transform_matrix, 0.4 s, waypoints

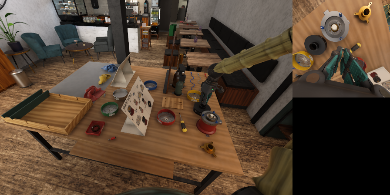R 637 -585 252, 0 0 -100, -25 97 0, 8. Base. Head -16 40. Camera 132 -24 817, 74 -21 -64, -27 -96 0
matrix: -0.968 -0.252 0.003 0.637 -0.252 0.968 0.002 -0.585 -0.004 0.001 -1.000 0.252; gripper: 0.008
base: 0.000 0.000 0.000
head: -0.278 0.698

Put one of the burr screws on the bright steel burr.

matrix: -1.000 0.002 0.005 0.621 0.002 1.000 -0.002 -0.664 -0.005 -0.002 -1.000 0.189; gripper: 0.000
head: -0.277 0.697
